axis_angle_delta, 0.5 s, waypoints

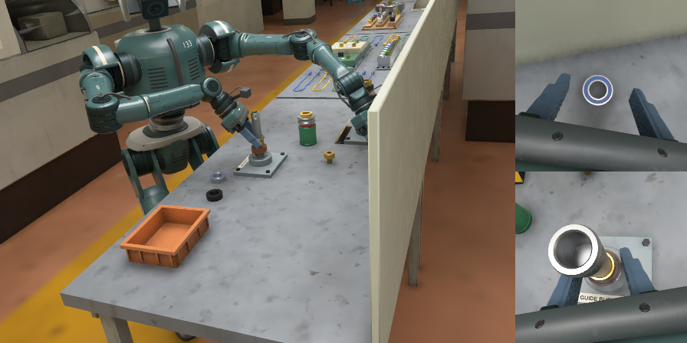R 447 88 86, 41 45 -79, 75 -67 0, 46. L 727 339 62, 60 10 -79, 15 -99 -1, 74. Base. Camera 1579 -593 617, -78 46 -43, 55 83 -11

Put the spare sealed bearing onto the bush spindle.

right position: 0.0 0.0 -0.2; gripper: 0.0
left position: 0.3 0.2 -0.9; rotation: 0.59 -0.80 0.05 0.4
base: 0.0 0.0 0.0
